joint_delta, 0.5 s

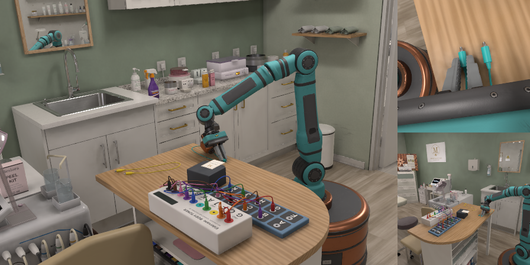R joints 31 0 118 35 78 59, 567 -155 16, 12 58 -80, 98 -21 -1, 12. Base. Camera 1858 1048 740, -65 -69 -32, -71 70 -6

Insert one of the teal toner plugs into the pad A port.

R500483465495542530488 B500500500
